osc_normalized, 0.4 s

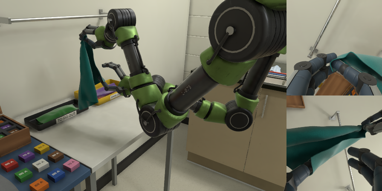R 683 3 256, 88 23 42, -40 -13 91, 48, tips 0 -32 145, 12 33 146, -12 32 146. L 729 56 406, 100 -1 -7, -7 -42 -90, 0, tips 0 4 145, 12 -4 146, -12 0 147. Base. Camera -16 733 549, 52 -77 -37, -82 -57 2

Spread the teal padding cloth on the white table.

[0.013, -0.020, -0.016, 0.226, 0.058, 0.108, 0.47, 0.000, 0.068, -0.013, 0.000, -0.056, -0.009, 0.000, -0.056, -0.009, 0.000, 0.000, 0.000, 0.000, 0.000, 0.000, 1.00, 0.000, 0.000, 0.000, 0.000, 0.000, 0.000, 0.000, 0.000, 0.000, 0.000, 0.000, 0.000]
